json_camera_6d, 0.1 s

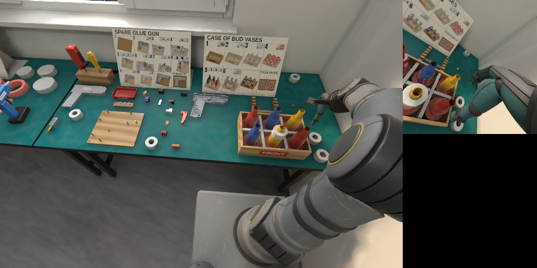R 399 -72 635, -1 54 84, 44 -75 49, 72, tips 13 -3 104, 18 81 106, 3 81 105. Base. Head 4 57. Camera 770, 0 -54 -84
{"arm": {"position": [0.399, -0.072, 0.635], "rotation": [-0.899, -0.371, 0.231, 0.437, -0.754, 0.491], "gripper": 0.072, "thumb": [0.013, -0.003, 0.104], "index": [0.018, 0.081, 0.106], "middle": [0.003, 0.081, 0.105]}, "base": [0.000, 0.000, 0.000], "head": [0.074, 1.001]}

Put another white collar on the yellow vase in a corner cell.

{"arm": {"position": [0.453, -0.087, 0.644], "rotation": [-0.966, -0.217, 0.139, 0.258, -0.816, 0.517], "gripper": 0.072, "thumb": [0.013, -0.003, 0.104], "index": [0.018, 0.081, 0.106], "middle": [0.004, 0.081, 0.105]}, "base": [0.000, 0.000, 0.000], "head": [0.073, 1.001]}
